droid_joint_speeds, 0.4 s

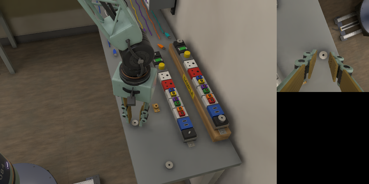R joints -2 32 123 0 25 -58, 651 17 44, 0 0 -100, -87 50 0, 36. Torso joints 28. Base. Camera 532 -459 817, 16 60 -78, 97 -25 1

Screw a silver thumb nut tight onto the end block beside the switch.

[0.00, 0.04, 0.02, 0.00, -0.06, 0.00, 0.80, 0.000, 0.000, 0.000, 0.000]
